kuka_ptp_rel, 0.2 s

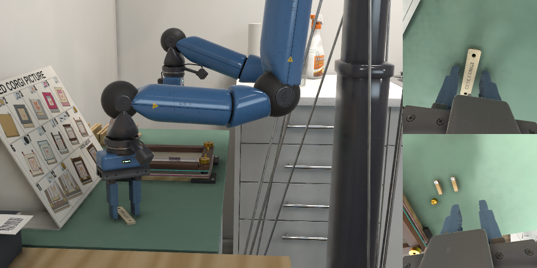R joints 5 -9 119 0 -110 -4, 370 -241 91, 0 0 -100, -2 -100 0, 30. L joints 19 -2 99 0 -96 -79, 404 326 15, 0 0 -100, -87 -49 0, 34. Torso joints 739. Base. Camera 176 1348 418, 7 -97 -23, -100 -7 0

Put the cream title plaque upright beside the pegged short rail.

L: PTP_REL {A1 -0.02, A2 0.07, A3 -0.19, A4 -0.01, A5 0.07, A6 0.02}
L: GRIP(9.2)
